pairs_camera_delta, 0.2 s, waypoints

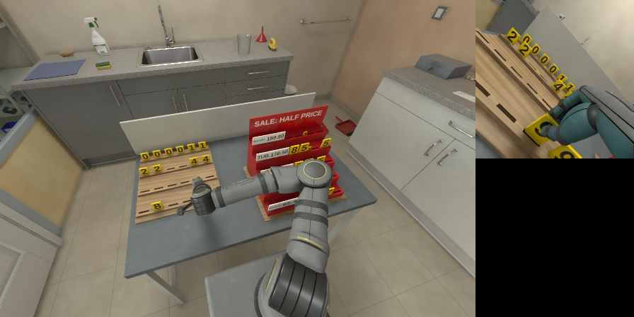R -153 133 756, -8 50 86, -28 -84 46, 3, tips 13 30 105, 18 45 106, 4 46 105. Base. Head -17 46. Camera 698, 0 -70 -72

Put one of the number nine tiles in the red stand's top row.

position x=+7 y=-29 z=-10 grip=-3 thumb thumb_x=+1 thumb_y=+6 thumb_z=-2 index index_x=-1 index_y=-2 index_z=-2 middle middle_x=+0 middle_y=-2 middle_z=-1 | head pan=-0.1 tilt=+0.0
